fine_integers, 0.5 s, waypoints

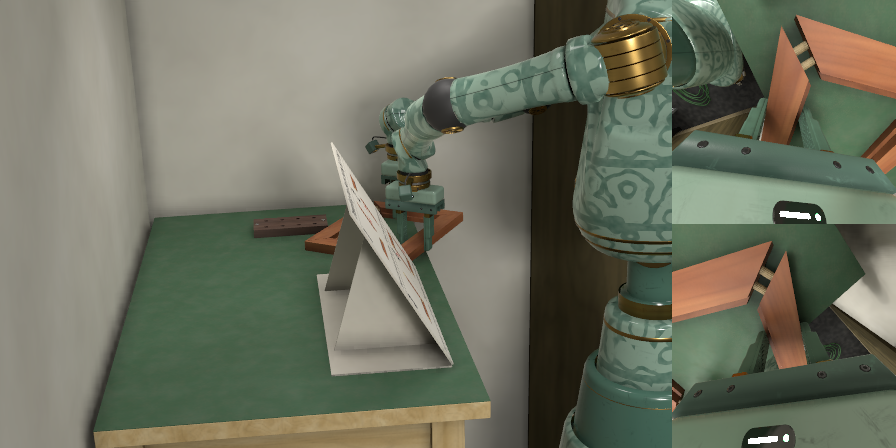R 556 -213 16, 0 0 -100, -16 -99 0, 44. L 471 -25 14, 0 0 -100, 99 -15 0, 44. Base. Camera -119 1900 765, 35 -88 -33, -93 -35 -5
55584,-21347,1608,31290,-2596,-12,4429,47056,-2491,1445,23754,20512,7,4436,0,0,0

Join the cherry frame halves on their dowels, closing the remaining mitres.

55811,-21179,1456,31291,-2539,-31,3437,47415,-2331,1298,23781,20491,-41,3432,-56,-15,1
